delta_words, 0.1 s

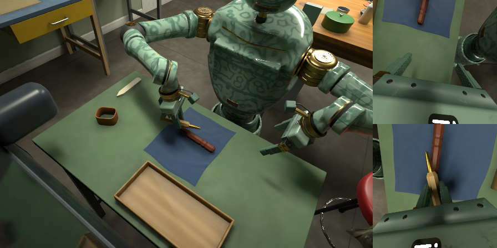R 16 603 517, 25 97 -7, -30 0 -95, 23. L 305 541 412, -41 87 29, 59 1 81, 110. Base. Camera 1505, 5 76 64, 100 -7 0

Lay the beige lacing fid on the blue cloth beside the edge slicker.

R right 23 down 1 near 37 cw 9 close 23 L right 0 tipaway 0 B500500500
